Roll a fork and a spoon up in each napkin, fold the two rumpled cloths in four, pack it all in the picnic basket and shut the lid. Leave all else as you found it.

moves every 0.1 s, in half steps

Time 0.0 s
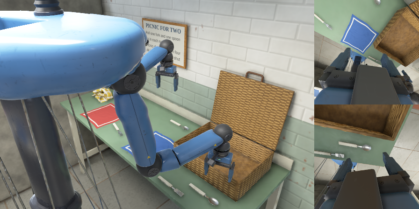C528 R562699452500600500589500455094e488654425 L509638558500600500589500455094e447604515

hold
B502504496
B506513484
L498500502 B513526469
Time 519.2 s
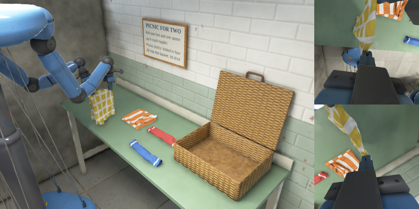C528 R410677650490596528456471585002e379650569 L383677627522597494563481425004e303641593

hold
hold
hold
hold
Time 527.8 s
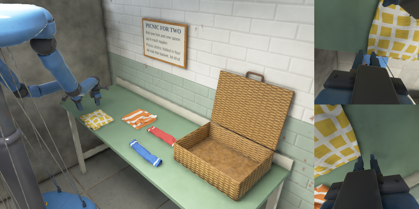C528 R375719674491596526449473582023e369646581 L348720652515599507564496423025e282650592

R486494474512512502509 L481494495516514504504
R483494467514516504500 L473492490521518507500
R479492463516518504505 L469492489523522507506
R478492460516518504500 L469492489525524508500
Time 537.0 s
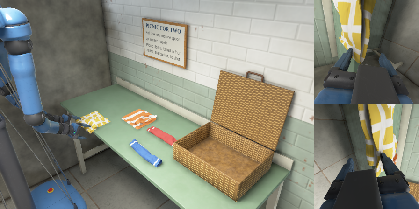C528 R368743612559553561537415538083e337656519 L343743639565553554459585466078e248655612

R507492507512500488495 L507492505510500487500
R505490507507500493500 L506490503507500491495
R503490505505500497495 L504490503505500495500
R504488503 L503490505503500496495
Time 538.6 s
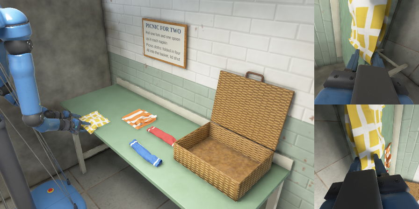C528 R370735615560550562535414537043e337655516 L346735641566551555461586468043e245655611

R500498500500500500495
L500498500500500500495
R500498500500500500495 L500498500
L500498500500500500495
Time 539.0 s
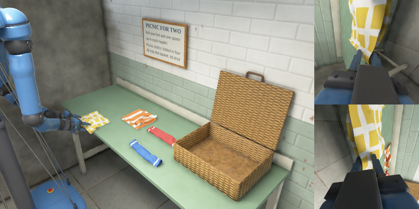C528 R370735615560551562535414537033e337655516 L346735641567550555461586468033e245655611

R500500500500500500495
L500500500500500500495
R500500500500500500495
L500500500500500500495
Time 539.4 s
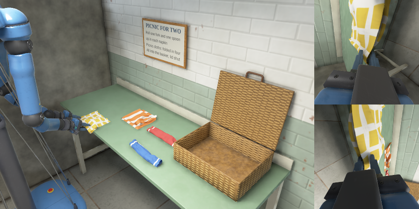C528 R370735615560551562535414537023e337655516 L346735641567550555461586468023e245655611

R500500500500500500495
L500500500500500500495
R500498500500500500495
L500500500500500500496
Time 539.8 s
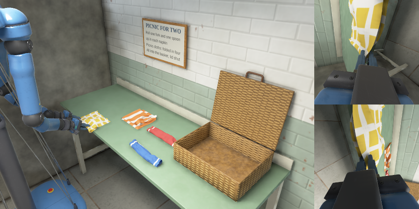C528 R370734615560551562535414537013e337655516 L346735641567550555461586468009e245655611

R500500500500500500496
L500500500500500500497
R500500500500500500497
hold
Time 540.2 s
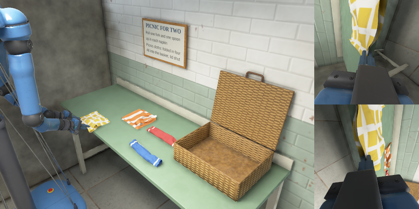C528 R370735615560551562535414537004e337655516 L346735641567550555461587468005e245655611

hold
L500502500500500500497
R502500502500500500497
hold
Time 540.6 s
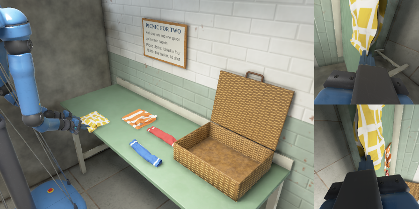C528 R370735615560551562535414537003e337655516 L346734641567550555462587469004e245655611

L498502500498500502505
R502500500502500500505
hold
hold
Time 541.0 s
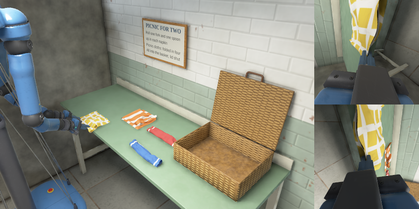C528 R370735615560551562535414536003e337655516 L346734641567550555461586468005e245655611

hold
hold
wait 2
R502496502498500500500 L500500500
R502494502 L500496500500498502500
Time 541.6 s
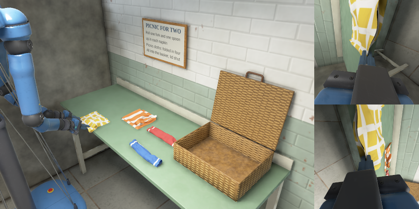C528 R370734615560551562535414537004e337655516 L346734641567550555461586468005e245655611

R500490500498500502500 L500492500497498504500
R500486500498500502500 L500486500497500504500
R504482503495500503500 L502482502495500505500
R505476505493500507500 L503478505493500507500
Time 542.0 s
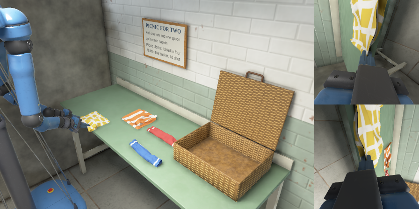C528 R370732615559553561536415538004e337655514 L346732641565553555459585466004e243654611

R507472507491502509500 L507472507493500509500
R511470510491502509500 L511470510492500511500
R513470510490500511500 L512470512490500513500
R511470510488500510500 L512468512490500513500
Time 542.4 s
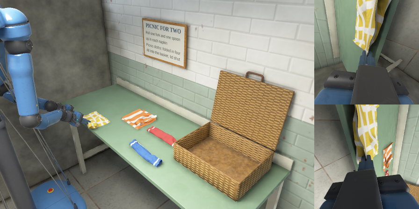C528 R373725617555562556544422544004e335654512 L348725644560562550452578460004e241654609

R510470512488500510500 L511470510492500511500
R508472511491498509500 L511474508492500511500
R507478507493498507500 L509480507493500507500
R505486505495500505500 L505486505495500505500
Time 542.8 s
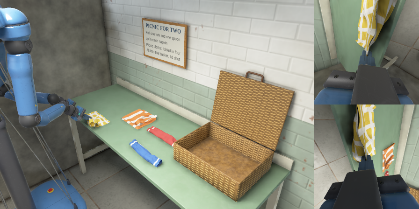C528 R375719619550570551548428550004e333655513 L350720646555570546447572455004e243654608

hold
hold
hold
hold
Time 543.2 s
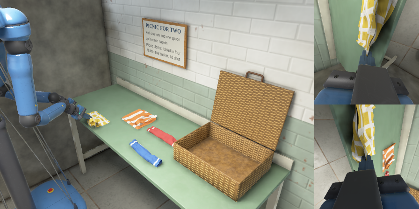C528 R375718619550571550549429551004e333655514 L351719646554571546446571455004e243654608

R498502498500500498500 L498502498500500498500
R497506495503500496500 L497508495
R493514493505500495500 L493514493503500494500
R489520490507500495500 L489518490507500493500
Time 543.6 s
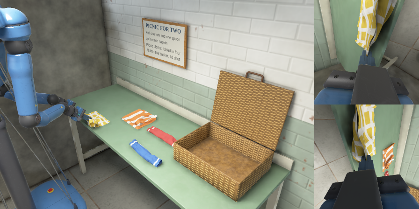C528 R374721618552568552547426549004e334654513 L349721645556568547448573456004e242654608

R487522490509500493500 L488522488507500491500
R489522490509500491500 L490524488507500491500
R491522491507500493500 L489524490507500493500
R493522493507500495500 L491522493505500493500
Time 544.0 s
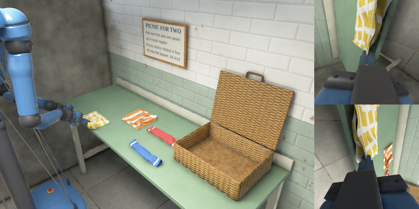C528 R372725616555562556543422545004e335654511 L347726643560562551452578460004e241654610

R495520495505500495500 L493522495505500493500
R494518497505500495500 L495522495505500495500
R496516497505500497500 L498518498503500496500
R497514495505500497500 L498516498503500496500
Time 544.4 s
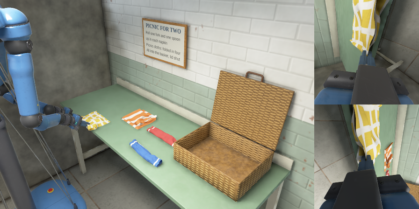C528 R371730615557557559540418541004e336654512 L346731642563558553456582463004e242654610

R499510496 L498512498
R498506498500500498500 L498508498502502498500
R500502500500500498500
R500500500
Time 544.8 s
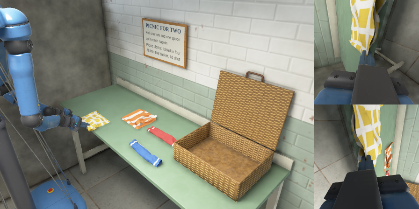C528 R370731615558556559539417540004e336655513 L346733641564556553457583464004e243654611

hold
hold
R498500498
R498502498 L498500498500498498500
R496502497502500498500 L495500495
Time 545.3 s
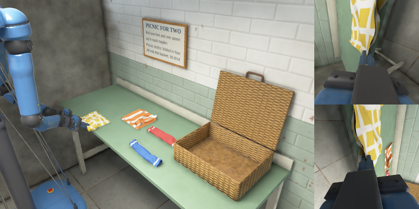C528 R370731615558555559539417540004e336655513 L346733641564556553458583464004e243654611

R495502495 L495500495502500498500
R493504493502500498500 L495500495503500496500
R493504493502500498500 L493502495503500496500
R495502495502500498500 L495502495
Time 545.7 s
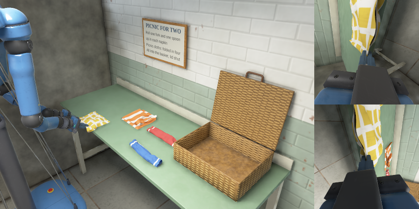C528 R369732613559554560538416538004e337654513 L344733640565553554459585466004e242654612

L497500495
R498500500
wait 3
R500500500500500500516
hold
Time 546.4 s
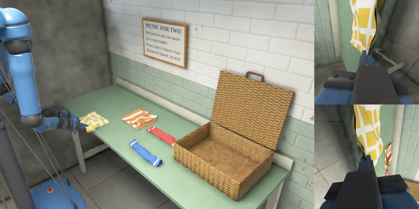C528 R368732613559553560537415538004e338654513 L344733639565553554459585466004e242654612

hold
hold
hold
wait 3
R495498495498500502503
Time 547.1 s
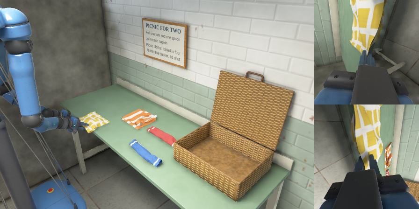C528 R368732613559553560537415538020e338654513 L344733639565553554459585466004e242654612

R487496492495500505508
R480492487491500509500
R476492484488498510517
R480500487490498511500
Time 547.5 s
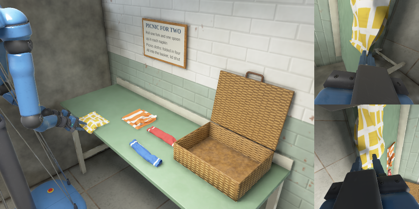C528 R364731610555560557542420544037e339654509 L344733639565553554459585466004e242654612

R487508494493500507512
R493516503
R501522510500500502511
R502524512
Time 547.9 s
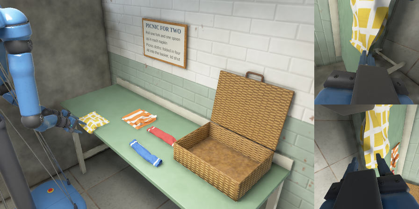C528 R362734611553564555545423546060e339654511 L344733639565553554459585466004e242654612

R504522511500500500506
R508518513503500496500
R512514514505500495500
R515506518507500493500
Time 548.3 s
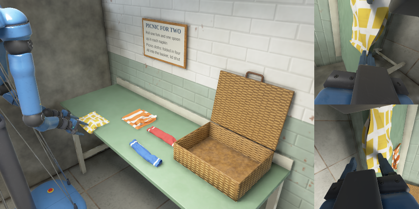C528 R364738614555562557543421544066e338655516 L344733639565553554459585466004e242654612

R521500519509500491500
R523496522512500490500
R521496519512500490500
R516496514507500491500
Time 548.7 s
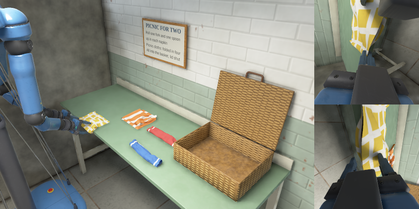C528 R369738618559553561537415538066e337656521 L344733639565553554459585466004e242654612

R511498510505500495500
hold
hold
hold
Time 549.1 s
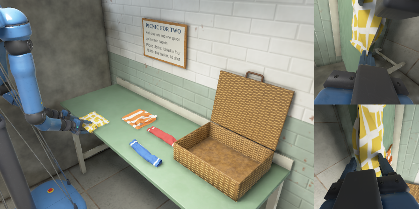C528 R370738619560550562535413536066e336656523 L344733639565553554459585466004e242654612

R500498502500500498495
R500494502
R500492500
R500492498500502500495
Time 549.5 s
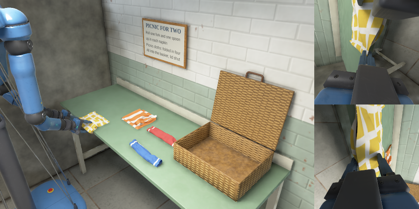C528 R370737620560549562534413536061e337656522 L344733639565553554459585466004e242654612

R498492498
R496492497500500500495
R496494497
R497494495500500500495
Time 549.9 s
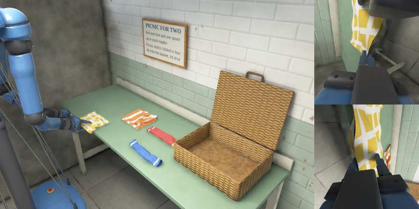C528 R370736619561549562534413535051e337656521 L344733639565553554459585466004e242654612

R497494495
R496494497500500500495
R496494497
R497496495500500500495
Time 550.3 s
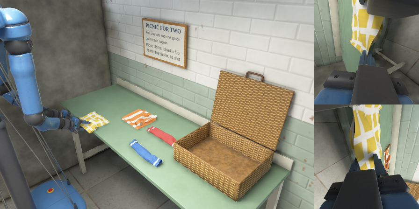C528 R369734618561549562534413536041e337656519 L344733639565553554459585466004e242654612

R498496498
R498496498500500500495
R497498495
R497498495500500500495
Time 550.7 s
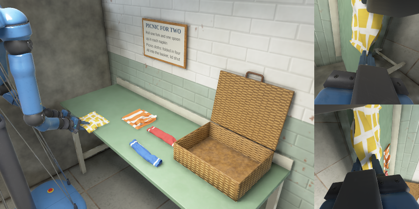C528 R368734618561549562534413536031e337655518 L344733639565553554459585466004e242654612

R496498497
R496498497500500500495
hold
R500500500500500500495
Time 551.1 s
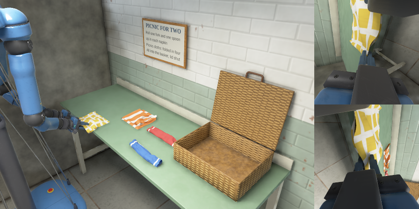C528 R368733617561550562535413536016e338655517 L344733639565553554459585466004e242654612

hold
R500498500500500500495
hold
R500500498500500500497
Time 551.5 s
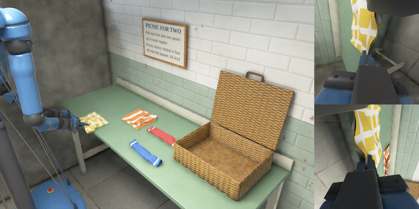C528 R368733617561550562535413535007e338655517 L344733639565553554459585466004e242654612

hold
R500500500
R500500500500500500497
hold
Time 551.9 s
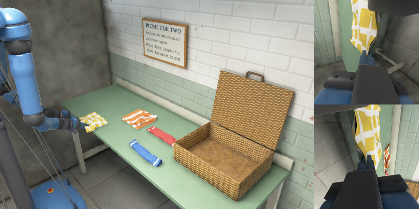C528 R368733617561550562535413535007e338655517 L344733639565553554459585466004e242654612

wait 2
R498498500
R498496500498500502500 L502496502
R500492500497500504500 L503494505
R500488500497500504500 L503490505
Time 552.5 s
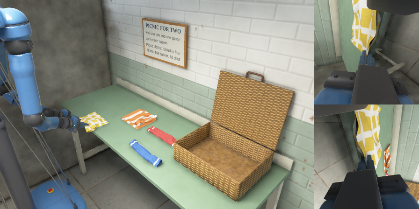C528 R368733617560551561536414537007e338655516 L344732640565553554459585466004e242654612

R502484500495500505500 L505484507498500502500
R504478501493500507500 L509478509495500505500
R507470505491500509500 L510470512495500507500
R511462510491500509500 L512464512493500509500
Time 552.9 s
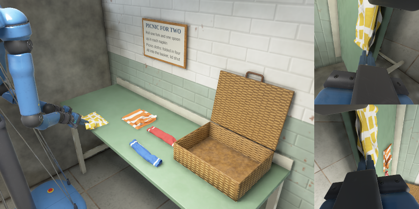C528 R369726618557558558541419542007e337655513 L346727642562558552455581463004e240654610

R514458512491500509500 L514460514493500509500
R516458514491500509500 L516458514493500509500
R516458514491500509500 L516456514492500511500
R516456516490500511500 L518454517490500511500
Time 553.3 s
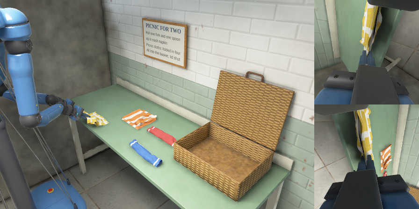C528 R372718620553565554546424547007e335655513 L349718645558565549450576458004e240654608

R518454517490500511500 L520454517490500511500
R521452519491500509500 L520454517492500511500
R523452522491500509500 L521454519492500511500
R523452522491500509500 L523452524492500511500
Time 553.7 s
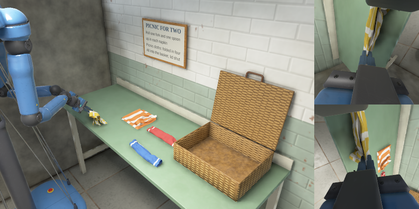C528 R377706625547574549552432553007e334655518 L354707650552573543444568453004e245655607

R525452524491500509500 L525452524492500511500
R525452522491500509500 L525452522493500509500
R525450522491500507500 L525450522493500509500
R525448522491500507500 L523448524493500509500
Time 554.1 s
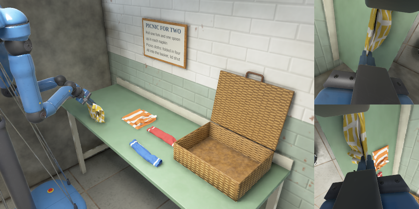C528 R383695630542580543555439557007e335656527 L360695655547579539439561449004e255656608

R523448522493500507500 L523448522495498507500
R523448522495500505500 L523448522495498505500
R523448522495500503500 L521448521495500505500
R521448519495500503500 L521448519495500505500
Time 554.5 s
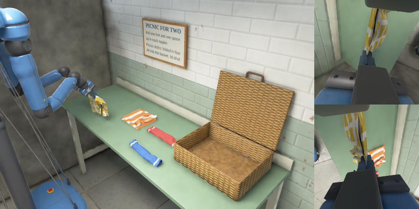C528 R388684635539583540557444560007e338656538 L365684660543583536437556447004e266656612

R520454517495502503500 L520454517497500506500
R516462514495502503500 L516462514497500504500
R511474510497500504500 L511472510498500502500
R505484505 L505484507
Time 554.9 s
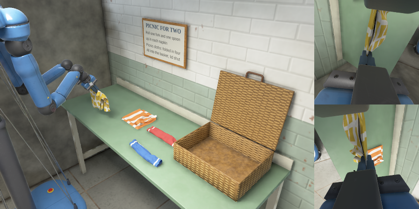C528 R391677638537585538559447561007e342655546 L368677662541584534435554446004e274656615

R502492502 L502492502
R500496500
hold
hold
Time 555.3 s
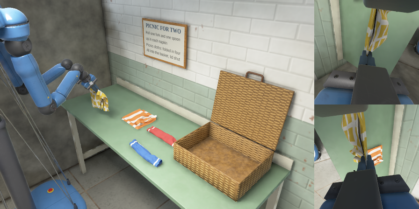C528 R391676638537585538559447561007e342655546 L368676662541584534435554446004e275656615

hold
hold
hold
hold
